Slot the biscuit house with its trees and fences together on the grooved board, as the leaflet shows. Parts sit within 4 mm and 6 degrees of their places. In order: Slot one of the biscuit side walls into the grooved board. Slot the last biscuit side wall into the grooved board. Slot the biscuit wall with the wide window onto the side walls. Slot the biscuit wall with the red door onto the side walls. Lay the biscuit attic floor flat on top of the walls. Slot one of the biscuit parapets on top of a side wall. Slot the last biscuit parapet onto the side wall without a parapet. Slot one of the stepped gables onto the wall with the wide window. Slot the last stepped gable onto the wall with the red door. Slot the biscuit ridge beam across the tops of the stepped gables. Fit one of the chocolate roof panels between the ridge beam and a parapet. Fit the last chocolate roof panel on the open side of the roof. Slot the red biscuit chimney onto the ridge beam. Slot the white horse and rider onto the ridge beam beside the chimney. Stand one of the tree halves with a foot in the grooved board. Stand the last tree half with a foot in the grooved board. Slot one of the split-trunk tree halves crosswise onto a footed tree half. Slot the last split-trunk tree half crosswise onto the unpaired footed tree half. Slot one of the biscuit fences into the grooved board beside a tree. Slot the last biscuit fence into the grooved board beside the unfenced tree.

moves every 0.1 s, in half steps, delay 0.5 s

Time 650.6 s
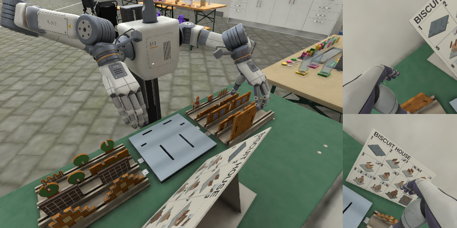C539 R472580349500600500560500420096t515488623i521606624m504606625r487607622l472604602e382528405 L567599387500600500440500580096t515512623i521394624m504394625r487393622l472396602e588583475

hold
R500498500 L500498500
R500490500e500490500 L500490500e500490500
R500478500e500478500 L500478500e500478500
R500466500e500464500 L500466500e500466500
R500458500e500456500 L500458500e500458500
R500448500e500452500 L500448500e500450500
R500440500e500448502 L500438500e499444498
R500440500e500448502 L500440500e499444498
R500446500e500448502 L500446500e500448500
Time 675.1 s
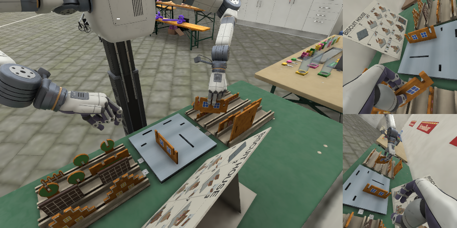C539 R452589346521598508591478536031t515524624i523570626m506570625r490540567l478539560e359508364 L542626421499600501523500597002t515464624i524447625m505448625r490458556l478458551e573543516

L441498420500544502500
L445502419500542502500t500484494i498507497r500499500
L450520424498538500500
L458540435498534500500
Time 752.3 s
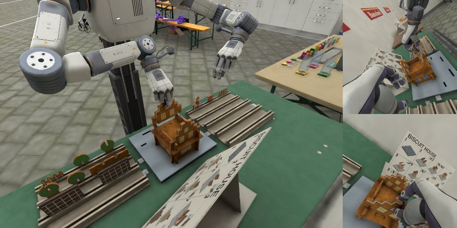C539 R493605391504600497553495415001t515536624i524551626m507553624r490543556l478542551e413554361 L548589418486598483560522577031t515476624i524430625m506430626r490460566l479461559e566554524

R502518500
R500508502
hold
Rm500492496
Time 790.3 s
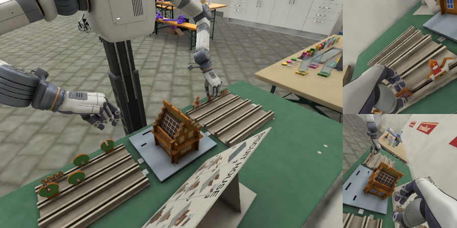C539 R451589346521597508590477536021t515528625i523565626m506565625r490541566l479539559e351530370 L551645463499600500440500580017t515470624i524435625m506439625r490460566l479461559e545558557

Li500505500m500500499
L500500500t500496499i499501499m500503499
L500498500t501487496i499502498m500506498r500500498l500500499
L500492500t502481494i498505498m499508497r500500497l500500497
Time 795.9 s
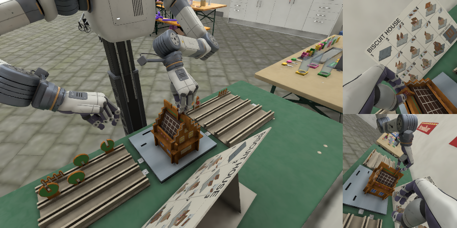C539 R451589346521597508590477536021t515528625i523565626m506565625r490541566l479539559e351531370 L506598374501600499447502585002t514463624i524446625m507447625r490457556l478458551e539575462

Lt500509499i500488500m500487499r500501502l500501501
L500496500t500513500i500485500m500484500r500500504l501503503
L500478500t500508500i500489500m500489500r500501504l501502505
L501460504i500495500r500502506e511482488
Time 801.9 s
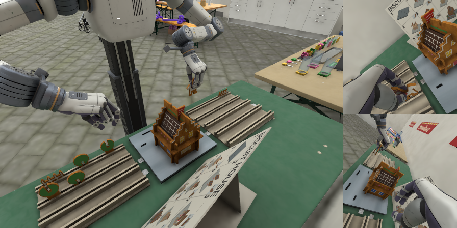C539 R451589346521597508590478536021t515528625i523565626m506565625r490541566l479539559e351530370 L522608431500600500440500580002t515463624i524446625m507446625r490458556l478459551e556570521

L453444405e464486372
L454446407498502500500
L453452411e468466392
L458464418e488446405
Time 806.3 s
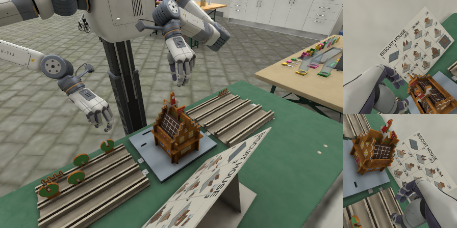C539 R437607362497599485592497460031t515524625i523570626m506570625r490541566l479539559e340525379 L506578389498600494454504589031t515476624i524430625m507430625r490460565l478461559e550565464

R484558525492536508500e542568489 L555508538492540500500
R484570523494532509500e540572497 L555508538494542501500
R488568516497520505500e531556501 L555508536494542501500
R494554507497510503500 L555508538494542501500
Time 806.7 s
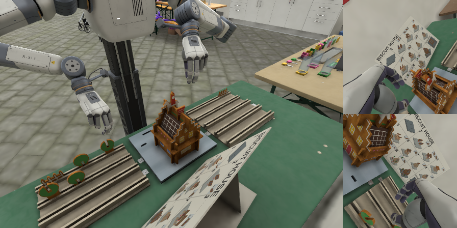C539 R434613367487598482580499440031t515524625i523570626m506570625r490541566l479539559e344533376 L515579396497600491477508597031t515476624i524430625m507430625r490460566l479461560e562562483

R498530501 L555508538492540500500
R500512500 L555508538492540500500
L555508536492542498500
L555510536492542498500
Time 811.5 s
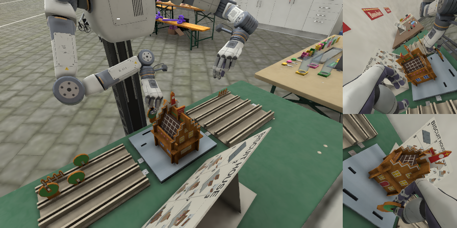C539 R478624408475595480560499420000t515538624i525552626m507555625r490542556l478542551e407584384 L548589418486597482560523577031t515476624i524430625m507430625r490460566l479461560e570545525

R553552510
R523548506
R504532501
R498516500t503515495i497491497
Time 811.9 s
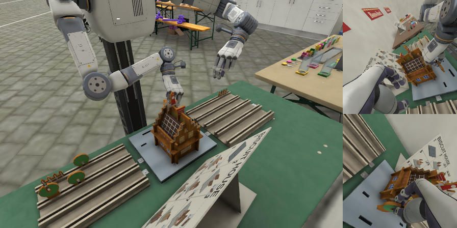C539 R500625414474595480560499420000t515538624i525552626m507555625r490542556l478542550e428586393 L548589418486597482560523577031t515476624i524430625m507430625r490460566l479461560e570545525

Rt502512496i497492497m499494497
hold
hold
R500500498499508498500
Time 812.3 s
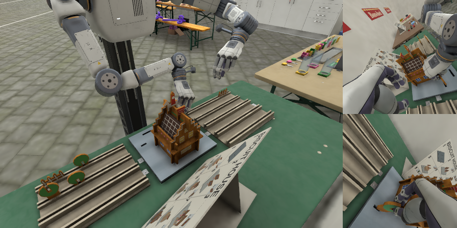C539 R510633416474595480560499420000t515539624i525552626m507555625r489543556l478542550e437586400 L548589418486597482560523577031t515476624i524430625m507430625r490460566l479461560e570545525

R499502498497516497500
R498504500495520497500
R498506500495518497500
R500508500497512497500
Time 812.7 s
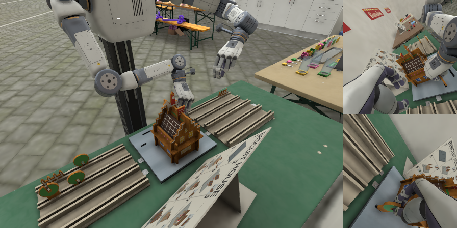C539 R510634416475595480560499420000t515538625i524552626m506555625r489543556l478542550e436586400 L548589418486597482560523577031t515476624i524430625m507430625r490460566l479461560e570545525

R500510500
R500512500500502500500
R500512500
R500516500
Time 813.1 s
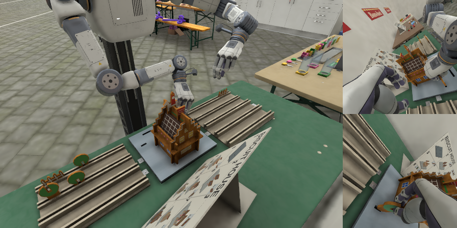C539 R510635416475595480552496415000t515538625i524552626m506555625r489543556l478542550e437587402 L548589418486597482560523577031t515476624i524430625m507430625r490460566l479461560e570545525

R500518500
hold
R500506500
R498504500t503515495m500493497
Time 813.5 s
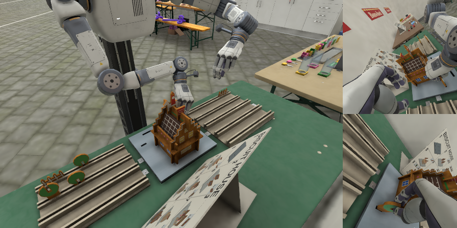C539 R510637416475595481548495413000t515538625i524552626m506555625r489543556l478542550e438588404 L548589418486597482560523577031t515476624i524430625m507430625r490460566l479461560e570545525

Rt503517494i497491496
Rt504518493i497490496m499492496
Rt502509497i499495498m499496498
R498502500t500499500i501500500m499500500
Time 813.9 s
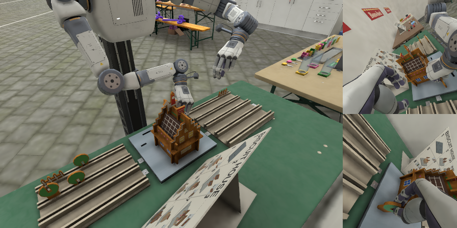C539 R510639416475595481548495413000t515538625i524552626m506555625r489543556l478542550e437588405 L548589419486597482560523577031t515476624i524430625m507430625r490460566l479461560e570545525

R498500500t500497500i500502500m500502500
Rt500496500i500504500m500504500
Rt500491500i501515501m501511500r500499502l500499501
Rt500485500i500518500m500514500r501497503l501498505
R500488500t500490500i499512499m500510500r500499505l500499504
R500468500t500496500m500504500r500499503l501498504e507492489
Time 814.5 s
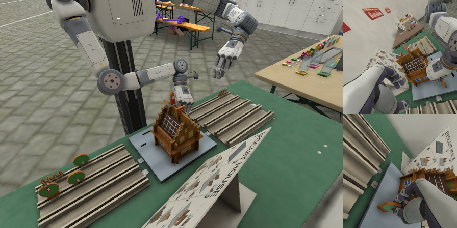C539 R510639416475595481548495413002t515537625i525553626m506556625r489543556l478542550e437588405 L548589418486597482560523577031t515476624i524430625m507430625r490460566l479461560e570545525

R498444500r500500502l501499504e508486481
R494426499r500500502l501499504e509484478
R485424501r500500502l500501503e482516514
R469438499502498499500r500500502l500500502e448548555
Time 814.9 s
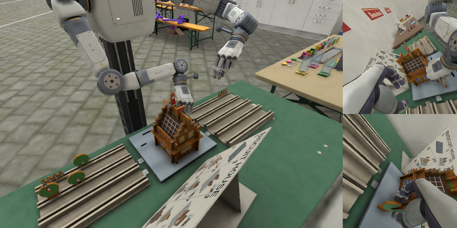C539 R509639416475595481548495413028t515525625i525568626m506568625r490541558l478540553e437588405 L548589418486597482560523577031t515476624i524430625m507430625r490460566l479461560e570545525

R453454499r500500502e426562579
R442464494r500500502e423552574
R420478491500500498500r500500502e410540549
R396492490501498496500
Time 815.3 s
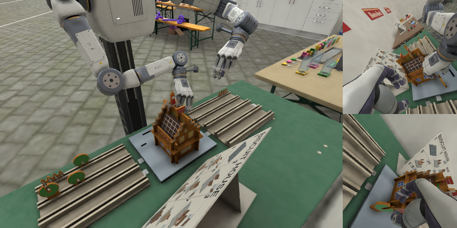C539 R509628415475595481549495413031t515523625i524570625m506570625r490541562l479539558e438586402 L548589418486597482560523577031t515476624i524430625m507430625r490460566l479461560e570545525

R380502488503498497500
R376504487503498495500e368510491
R379506482505498495500e358504518
R381506474505496495500e344496541
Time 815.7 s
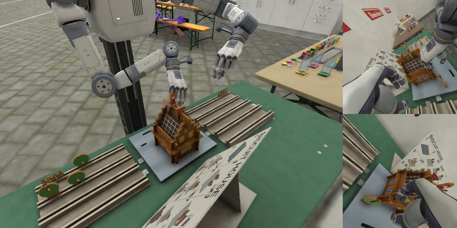C539 R502620415476595482549496413031t515524625i524570625m507570625r490541564l478539560e427595413 L548589419486597482560523577031t515476624i524430625m507430625r490460566l479461560e570545525

R384506460505496497500e344480533
R389506449503496497500
R396506434503498495500
R405506424503498495500
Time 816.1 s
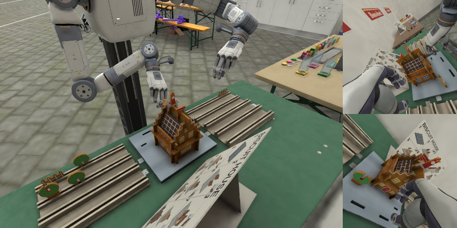C539 R478619413480597484550496414031t515524625i524570625m507570625r490541566l478539560e405599414 L548589418486597482560523577031t515476624i524430625m507430625r490460566l479461560e570545525

R414506414505498495500e380408435
R419506409505496495500e392394427
R424504404505496495500e402382428
R426506402505498495500e415376435
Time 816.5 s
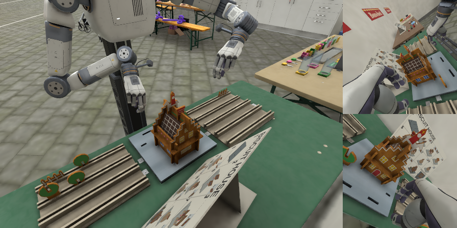C539 R459620407483598486552497415031t515524625i524570625m507570625r490541566l478539560e376596419 L548589419486597482560523577031t515476624i524430625m507430625r490460566l479461560e570545525

R429504399503498495500e429366436
R429506399503498495500
R429504401503496495500
R427504401506496493500
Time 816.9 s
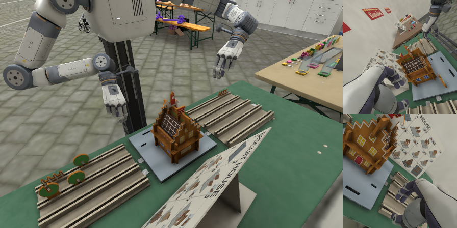C539 R442621391487598489554498416031t515524625i524570625m507570625r490541566l478539560e353580407 L548589418486597482560523577031t515476624i524430625m507430625r490460566l479461560e570545525

R429504401506496493500
R429506399505498495500
R429506399503498495500
R429504399503496495500
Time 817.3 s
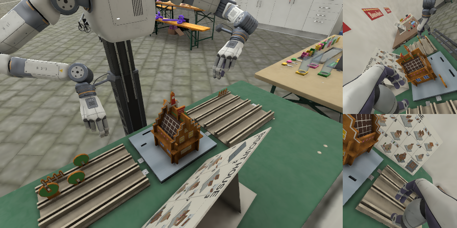C539 R427622371490599492555499417031t515524625i524570625m507570625r490541566l478539560e338555395 L548589418486597482560523577031t515476624i524430625m507430625r490460566l479461560e570545525

R429504401505496495500
R430506405505498495500
R440510416503498495500
R449512430503498497500
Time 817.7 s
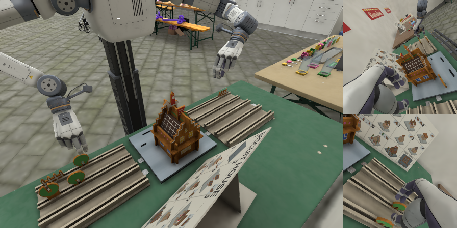C539 R415623355494600495557500418031t515524625i524570625m507570625r490541566l478539560e335530386 L548589418486597482560523577031t515476624i524430625m507430625r490460566l479461560e570545525

R462518444503498497500
R472526461
R486534480
R497526493
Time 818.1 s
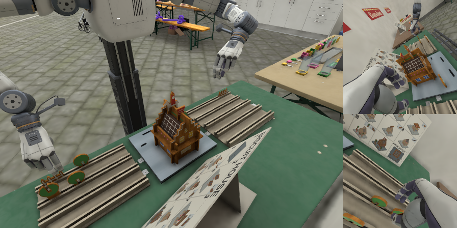C539 R400624334498600499559500419031t515524625i524570625m507570625r490541566l478539560e337516381 L548589418486597482560523577031t515476624i524430625m507430625r490460566l479461560e570545525

hold
hold
hold
R500500502
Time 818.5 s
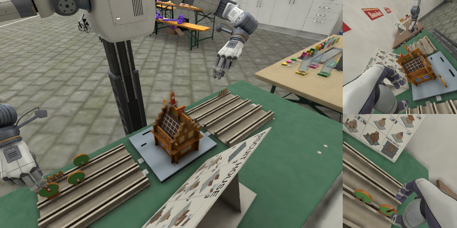C539 R394627324500600500559500420031t515524625i524570625m507570625r490541566l478539560e336521383 L548589418486597482560523577031t515476624i524430625m507430625r490460566l479461560e570545525

hold
hold
R500518500t500506500i500495500m500495500
R502536500
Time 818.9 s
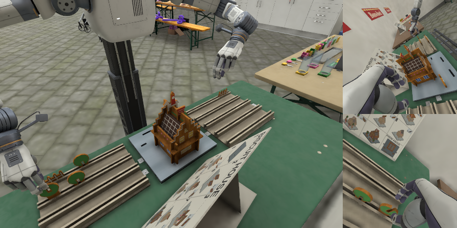C539 R393631323500600500560500420031t515524625i524570625m507570625r490541566l478539560e335528386 L548589418486597482560523577031t515476624i524430625m507430625r490460566l479461560e570545525

R501546502t500506500i500495500m500495500
R502538500500498500500t500505500i500495500m500495500
R500524500t500505500i500495500m500495500
R500512500t500505500i500495500m500495500
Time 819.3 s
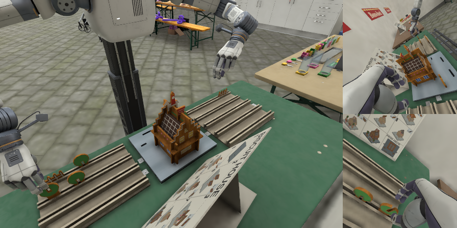C539 R393631324500600500560500420031t515524625i524570625m507570625r490541566l478539560e335528386 L548589418486597482560523577031t515476624i524430625m507430625r490460566l479461560e570545525

Rt500505500i500495500m500495500
Rt500505500i500495500m500495500
Rt500506500i500495500m500495500
Rt500506500i500494500m500495500
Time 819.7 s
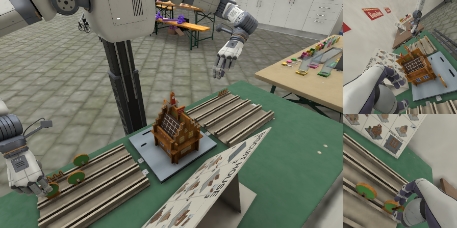C539 R393637324500600500560500420018t515531625i524564625m506564625r490541566l478539560e335536388 L548589418486597482560523577031t515476624i524430625m507430625r490460566l479461560e570545525

Rt500503499i500498499m500499499
Rt501510496i499497498m499497498l501501499
Rt502516493i498494497m499494496r500500497l501500497
Rt502519493i498492497m499491496l501500497
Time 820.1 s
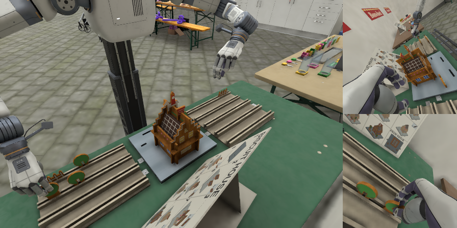C539 R394639324500600500560500420004t515537625i524557626m507556625r490541566l478539560e335538388 L548589418486597482560523577031t515476624i524430625m507430625r490460566l479461560e570545525

R500498498i498491497r500500497l501500497
R500492500r500500497l501500497
R500474500
R500458500r500500497l500500498
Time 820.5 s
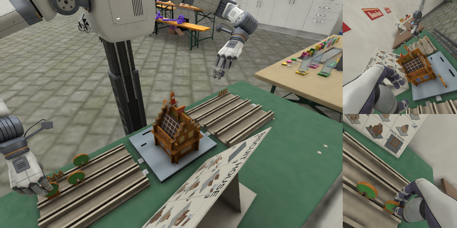C539 R393639324500600500560500420001t515539625i524555625m506556625r490541565l479539559e335538388 L548589418486597482560523577031t515476624i524430625m507430625r490460566l479461560e570545525

R503450505
R504452509r500501497l500501498
R507454512
R517462525
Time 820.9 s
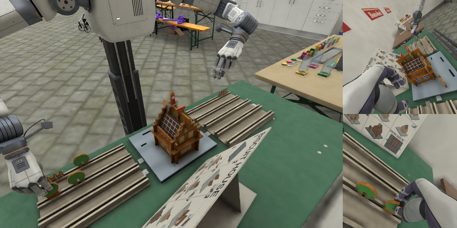C539 R394639324500600500560500420000t515540624i524555625m506555625r490541562l479539556e335537388 L548589418486597482560523577031t515476624i524430625m507430625r490460566l479461560e570545525

R536476556r499501498l500501499
R549488581
R561496597
R569502599r500501499l500501499
